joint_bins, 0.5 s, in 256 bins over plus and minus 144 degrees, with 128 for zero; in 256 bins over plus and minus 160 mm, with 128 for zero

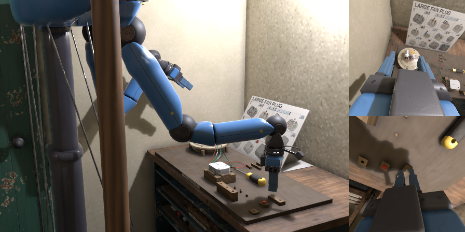R joints 22 22 74 0 -96 -157, 535 -397 68, 0 0 -100, 71 71 0, 16. L joints 7 2 142 6 -95 -4, 513 251 348, 77 0 -64, 0 -100 0, 62. Torso joints 832. Base. Camera -318 -1448 638, 40 89 -23, 91 -41 -2

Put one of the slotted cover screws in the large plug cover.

128 128 126 128 130 128 43 128 128 128 128 128 128 169 128 128 128 128
